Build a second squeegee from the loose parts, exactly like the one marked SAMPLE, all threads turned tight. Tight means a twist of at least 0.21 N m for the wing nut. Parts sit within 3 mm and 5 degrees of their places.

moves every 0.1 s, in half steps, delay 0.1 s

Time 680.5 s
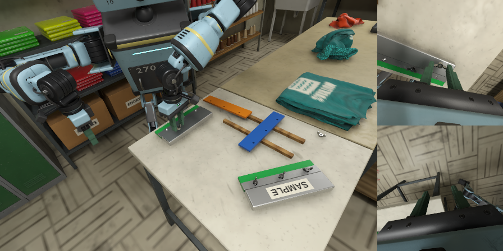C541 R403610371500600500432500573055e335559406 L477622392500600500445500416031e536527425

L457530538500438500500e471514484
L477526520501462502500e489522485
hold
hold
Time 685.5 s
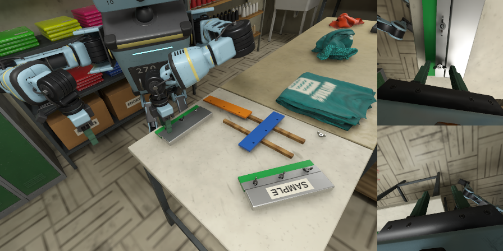C541 R403610371500600500432500573055e335559406 L465631400500600500552500415047e537554416

L500498500500454500500
L501496502500412500500e498492501
L501496502500392500500
L500498500500388500500e494484501
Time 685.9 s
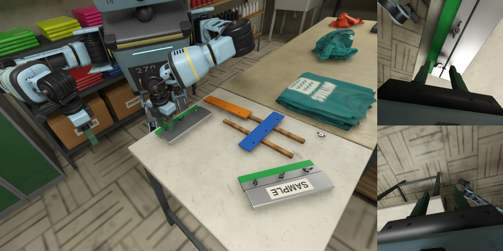C541 R403610371500600500432500573055e335559406 L465630400500600500583500445047e537553416

L500500500501388502500
L499498498501388502500e494486501
L500500500500388500500
L500500500500388500500
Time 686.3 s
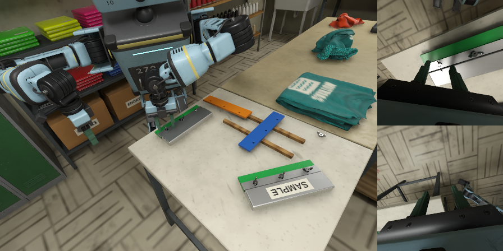C541 R403610371500600500432500573055e335560406 L465630400500600500597500525047e537550417

L500500500501388502500e494486501
L500500500501388502500
L500500500500388500500
L500500500500388500500e494488501
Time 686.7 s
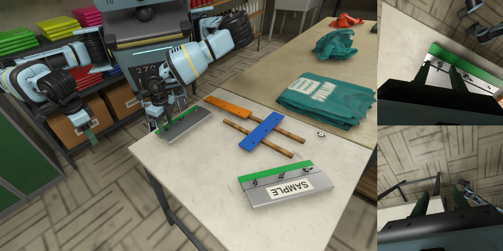C541 R403610371500600500432500573055e335559406 L465630400500600500537500593047e535548417

L500500500500388500500
L500500500501388502500e492484502
L500500500501388502500
L500498500500388500500e490480503
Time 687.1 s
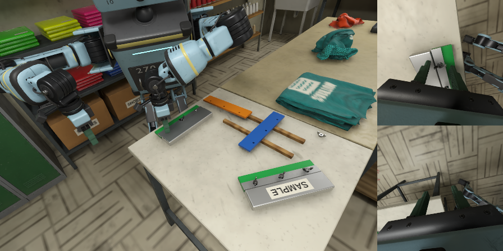C541 R403610371500600500432500573055e335559406 L465630400500600500455500589047e534544417

L500500500500388500500
L500500500501388502500e489478504
L500500500501386502500
L500500500500396500460
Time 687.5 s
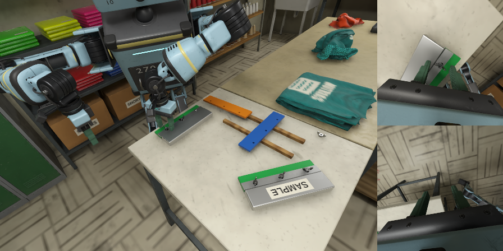C541 R403610371500600500432500573055e335559406 L465630400500600500404500526047e531540418

L500500500500436500460
L500500500500476500460
L500500500500496500471
hold
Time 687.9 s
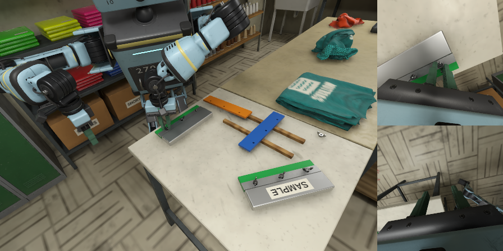C541 R403610371500600500432500573055e335559406 L465630400500600500400500497008e531539418

hold
hold
hold
L500500500500548500500e504502500
L500500500500594500500
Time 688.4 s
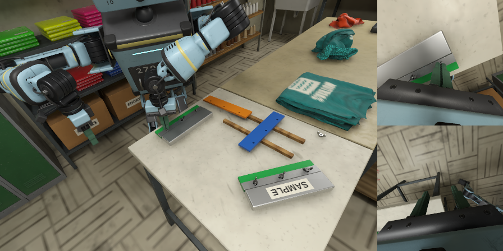C541 R403610371500600500432500573055e335559406 L465630400500600500400500502002e531539418

L500500500500612500500e512516498
L500500500500614500500
L500500500499616498500
L500500500499614498500e508514498
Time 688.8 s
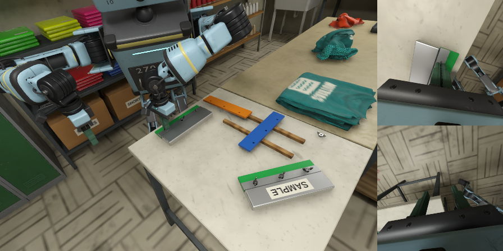C541 R403610371500600500432500573055e335559406 L465630400500600500442500582002e534544418

L500500500500614500500
L500500500500608500500
L500500500499584498500e506510499
L500500500499556498500
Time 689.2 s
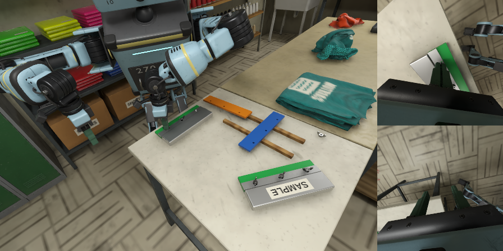C541 R403610371500600500432500573055e335559406 L465630400500600500514500599002e535547417

L500500500499540498500
L500500500500538500500
L500500500500538500500
L500500500499542498500e497500499
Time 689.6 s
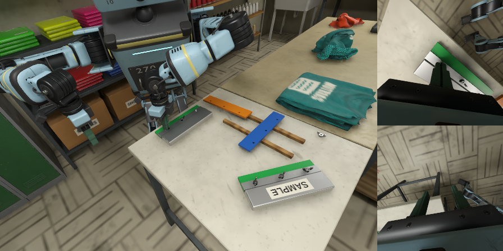C541 R403610371500600500432500573055e335559406 L465630400500600500539500592002e536548417

L500500500499570498500
L500500500499598498500e502508499
L500500500500610500500
L500500500499614498500e504506500
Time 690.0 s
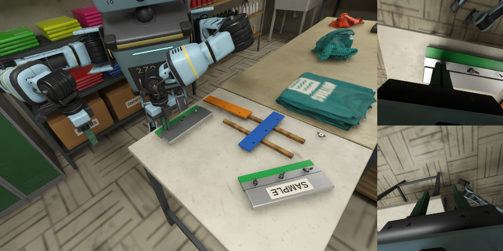C541 R403610371500600500432500573055e335559406 L465630400500600500588500547002e536550417

L500500500499616498500
L500500500499614498500e502508499
L500500500500614500500
L500500500500614500500e504510500
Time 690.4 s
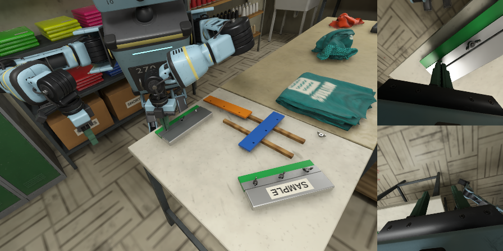C541 R403610371500600500432500573055e335559406 L465630400501600500597499475002e536552416

L500500500500616500500
L500500500500608500514e504504500
L500500500500568500500
L500500500500526500500
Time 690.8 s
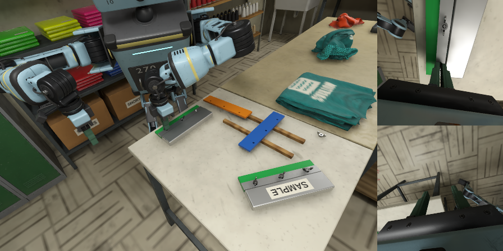C541 R403610371500600500432500573055e335559406 L465630400500600500550500413012e537554416

hold
L502500499500492500531
L500500500500450500500
L500500500500406500500e498494501
